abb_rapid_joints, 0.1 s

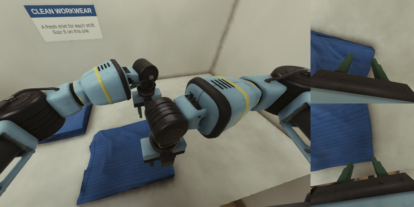R joints 122 22 -92 126 92 -88 96, 342 -43 105, 0 -1 -100, 14 -99 1, 55. L joints 115 7 -83 74 -95 95 -105, 549 -9 104, -1 0 -100, 14 -99 0, 55. Torso joints 380. Base. Head -6 43. Camera 207 -9 487, 73 -7 -68, -10 -99 0
T_ROB_R: MoveAbsJ [122.0,21.6,-92.3,126.1,91.5,-87.8,96.5], vmax, fine, tool0;
T_ROB_R: g_MoveTo 55.3;
T_ROB_L: MoveAbsJ [114.7,6.5,-83.1,73.6,-95.4,95.2,-105.3], vmax, fine, tool0;
T_ROB_L: g_MoveTo 55.4;
Set_torso [379.6];
Set_base [0.0,0.0,0.0];
Set_head [-5.8,43.1];

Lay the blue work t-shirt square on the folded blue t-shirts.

T_ROB_R: MoveAbsJ [121.9,23.3,-92.4,126.9,91.4,-88.0,95.6], vmax, fine, tool0;
T_ROB_L: MoveAbsJ [114.6,5.0,-83.3,71.8,-95.7,94.8,-105.6], vmax, fine, tool0;
T_ROB_L: g_MoveTo 55.8;
Set_base [0.1,-0.2,0.0];
Set_head [-5.6,43.0];
